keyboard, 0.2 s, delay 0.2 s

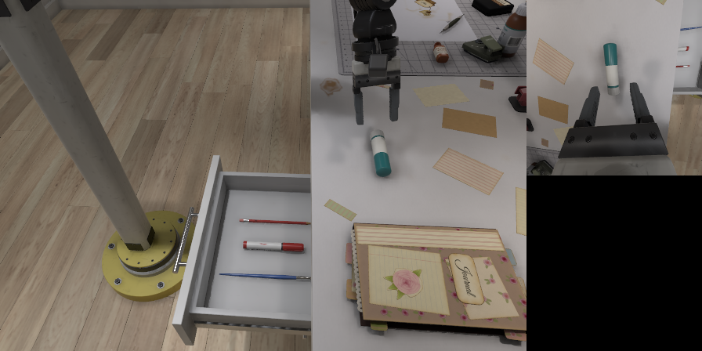R 174 397 485, 11 90 -41, -99 13 3, 44. Camera 721, -3 74 67, 100 4 0

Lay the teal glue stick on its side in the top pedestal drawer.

> d1
